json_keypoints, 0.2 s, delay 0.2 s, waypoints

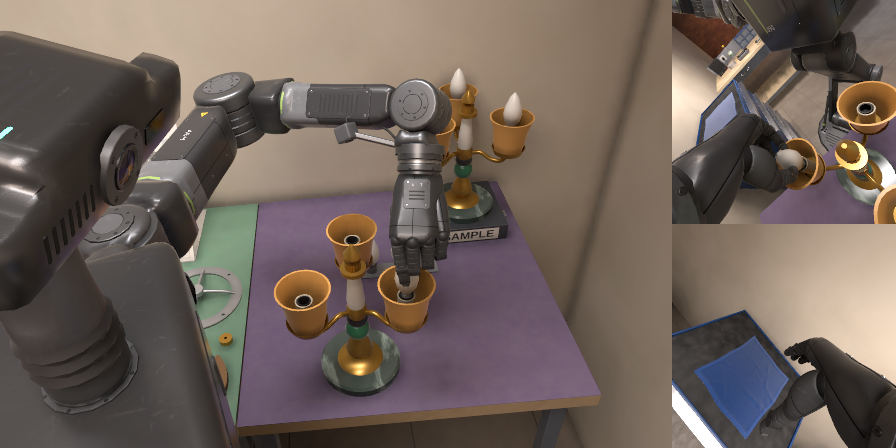R 339 -519 510, 0 0 -100, 100 0 0, 96, tips 15 -12 123, 21 106 124, 4 106 125, -13 107 122, -28 104 102. L 353 203 266, 0 0 -100, 50 87 0, 15, tips 16 -25 125, 15 -67 125, 6 -44 72, -10 -42 64, -22 -40 58. Base. Camera 91 -308 811, 24 74 -62, 93 -37 -8
{"right": {"points": [338.6, -518.8, 629.8, 281.1, -518.6, 509.6, 397.1, -518.6, 510.0], "thumb": [14.9, -12.0, 123.1], "index": [21.1, 105.6, 124.2], "middle": [3.9, 106.3, 125.3], "ring": [-12.6, 106.7, 121.6], "little": [-28.2, 104.4, 102.2]}, "left": {"points": [352.8, 202.9, 386.3, 361.4, 218.0, 266.3, 344.0, 187.7, 266.4], "thumb": [16.4, -25.4, 124.6], "index": [14.9, -66.7, 125.3], "middle": [6.5, -44.1, 72.1], "ring": [-9.9, -41.5, 63.8], "little": [-21.8, -40.2, 58.2]}, "base": [0.0, 0.0, 0.000]}

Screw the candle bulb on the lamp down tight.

{"right": {"points": [339.2, -518.6, 629.9, 281.1, -518.5, 509.9, 397.1, -518.5, 509.8]}, "left": {"points": [352.7, 202.7, 386.3, 357.6, 211.5, 266.4, 347.7, 194.1, 266.3], "thumb": [10.7, -36.2, 122.6], "index": [19.8, -55.5, 122.9], "middle": [6.4, -44.1, 72.3], "little": [-21.6, -40.2, 58.4]}, "base": [0.4, 0.1, -0.001]}
